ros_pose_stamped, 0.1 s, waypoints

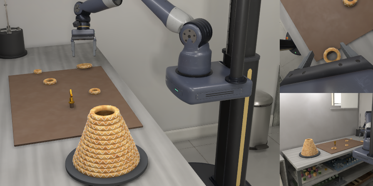R 473 -403 88, 9 39 -92, 96 -27 -2, 92. Base. Camera 808 1578 725, -28 -88 -39, -95 30 0
pose: {position: {x: 0.4726, y: -0.4034, z: 0.0878}, orientation: {x: -0.782, y: -0.589, z: -0.158, w: 0.132}}
gripper: {position: 0.0921}
base: {forward: 0.0000, left: 0.0000, turn_left: 0.000}

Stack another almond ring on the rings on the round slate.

pose: {position: {x: 0.4681, y: -0.4440, z: 0.0578}, orientation: {x: -0.777, y: -0.595, z: -0.160, w: 0.131}}
base: {forward: 0.0000, left: -0.0007, turn_left: -0.001}
